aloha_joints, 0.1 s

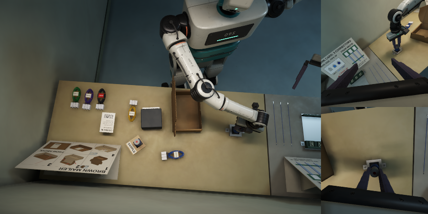R joints 83 -8 -103 49 -87 76 -90, 526 57 76, 0 0 -100, 54 84 0, 30. L joints 47 105 -46 124 -67 37 -37, 461 342 319, 65 -41 -64, -69 -68 -26, 128. Torso joints 401. Base. Camera 601 -433 1256, -25 7 -96, 25 97 1
[0.827, 1.841, -0.807, 2.162, -1.168, 0.645, -0.650, 1.00, 1.450, -0.144, -1.801, 0.848, -1.522, 1.333, -1.566, 0.24, 0.401, 0.000, 0.000, 0.000]

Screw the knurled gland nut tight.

[0.828, 1.840, -0.803, 2.161, -1.166, 0.649, -0.648, 1.00, 1.459, -0.147, -1.820, 0.846, -1.500, 1.325, -1.113, 0.00, 0.400, 0.000, 0.000, 0.000]
